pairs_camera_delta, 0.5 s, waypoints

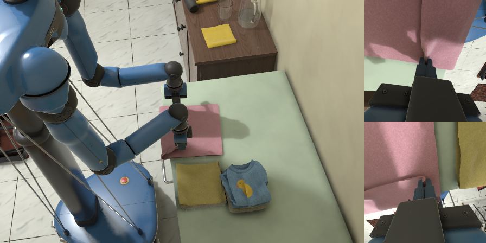R -2 100 1577, 6 59 81, 4 81 -59, 6. L -24 -73 1706, 5 58 81, -100 5 3, 4. Base. Camera 2172, -5 -58 -81

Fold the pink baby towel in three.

R: position x=+3 y=+3 z=+3 rotation rx=+0.0 ry=+0.1 rz=+1.1 grip=+1 | L: position x=+3 y=+2 z=+2 rotation rx=-0.1 ry=-0.5 rz=+0.5 grip=-3 | base forward=+0 left=+0 turn_left=+0.0
